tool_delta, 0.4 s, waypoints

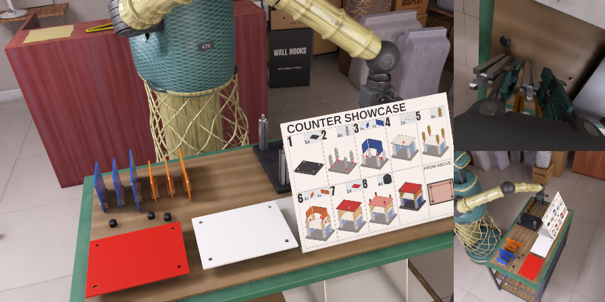R 387 627 987, 0 100 0, -97 0 -24, 40. Camera 1491, -4 56 83, 100 8 0

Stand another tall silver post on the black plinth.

R500500499500500500474
